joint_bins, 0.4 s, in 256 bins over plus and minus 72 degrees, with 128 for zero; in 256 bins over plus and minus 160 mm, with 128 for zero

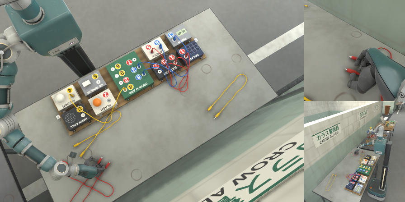R joints 44 44 -63 67 107 -41 -22, 580 -164 3, -22 44 -87, 90 44 0, 12, tips 17 28 106, 18 66 107, 6 44 75, -10 40 66, -21 39 59. Torso joints 793. Base. Camera 687 108 1187, -20 13 -97, 52 85 0

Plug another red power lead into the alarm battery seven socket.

127 126 129 125 128 128 126 32 128 128 128 128 128 128 128 128 128 128 128 128 128 128 128 128 128 128 128
